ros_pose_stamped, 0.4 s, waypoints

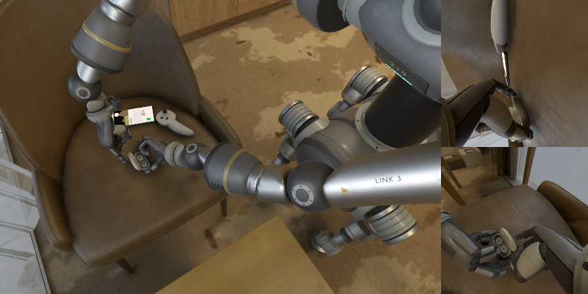R 671 -362 514, -59 13 -79, 74 47 -48, 14, tips 19 39 69, 18 94 102, 5 36 63, -9 34 56, -19 32 50. L 659 -320 471, 79 -16 -59, 16 99 -6, 71, tips 14 -1 105, 18 -81 106, 5 -89 105, -8 -33 56, -18 -32 51. Camera 691 103 1203, -30 -41 -86, -85 53 4
right_pose: {position: {x: 0.6706, y: -0.3620, z: 0.5143}, orientation: {x: -0.503, y: -0.802, z: 0.107, w: 0.303}}
right_gripper: {position: 0.0138}
right_thumb: {thumb_x: 0.0194, thumb_y: 0.0387, thumb_z: 0.0689}
right_index: {index_x: 0.0179, index_y: 0.0938, index_z: 0.1023}
right_middle: {middle_x: 0.0051, middle_y: 0.0364, middle_z: 0.0627}
right_ring: {ring_x: -0.0088, ring_y: 0.0339, ring_z: 0.0556}
right_little: {little_x: -0.0185, little_y: 0.0322, little_z: 0.0499}
left_pose: {position: {x: 0.6593, y: -0.3198, z: 0.4707}, orientation: {x: 0.057, y: 0.890, z: -0.061, w: 0.448}}
left_gripper: {position: 0.0712}
left_thumb: {thumb_x: 0.0144, thumb_y: -0.0013, thumb_z: 0.1048}
left_index: {index_x: 0.0181, index_y: -0.0806, index_z: 0.1062}
left_middle: {middle_x: 0.0053, middle_y: -0.0895, middle_z: 0.1053}
left_ring: {ring_x: -0.0085, ring_y: -0.0334, ring_z: 0.0561}
left_little: {little_x: -0.0175, little_y: -0.0323, little_z: 0.0505}

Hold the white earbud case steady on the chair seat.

right_pose: {position: {x: 0.6705, y: -0.3620, z: 0.5142}, orientation: {x: -0.505, y: -0.803, z: 0.108, w: 0.299}}
right_gripper: {position: 0.0132}
right_thumb: {thumb_x: 0.0190, thumb_y: 0.0385, thumb_z: 0.0689}
right_index: {index_x: 0.0183, index_y: 0.0944, index_z: 0.1019}
right_middle: {middle_x: 0.0050, middle_y: 0.0364, middle_z: 0.0631}
right_little: {little_x: -0.0184, little_y: 0.0322, little_z: 0.0498}
left_pose: {position: {x: 0.6594, y: -0.3198, z: 0.4707}, orientation: {x: 0.051, y: 0.889, z: -0.064, w: 0.450}}
left_gripper: {position: 0.0537}
left_thumb: {thumb_x: 0.0170, thumb_y: -0.0114, thumb_z: 0.1043}
left_index: {index_x: 0.0176, index_y: -0.0538, index_z: 0.1065}
left_ring: {ring_x: -0.0086, ring_y: -0.0332, ring_z: 0.0560}
left_little: {little_x: -0.0173, little_y: -0.0325, little_z: 0.0507}
